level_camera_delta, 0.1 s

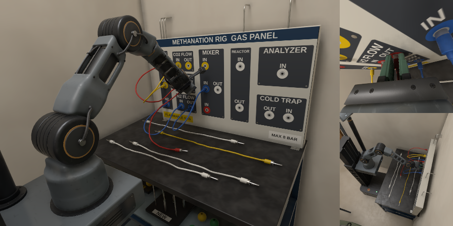R 68 259 1041, 26 41 88, 60 64 -47, 15. Base. Camera 485, -3 35 94, 100 10 0

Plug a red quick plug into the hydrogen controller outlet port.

R508500509501501500486
